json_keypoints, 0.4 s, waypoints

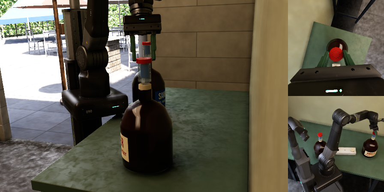R 620 -15 1088, 30 -14 -94, -43 -90 -1, 46. Camera 1381 -406 1204, -86 44 -27, 46 89 -4
{"arm": {"points": [583.7, 1.8, 1201.0, 634.1, 15.3, 1088.0, 605.5, -44.3, 1087.4]}}

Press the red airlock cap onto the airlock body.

{"arm": {"points": [584.4, 1.3, 1195.8, 637.0, 23.1, 1082.3, 601.0, -51.7, 1081.6]}}
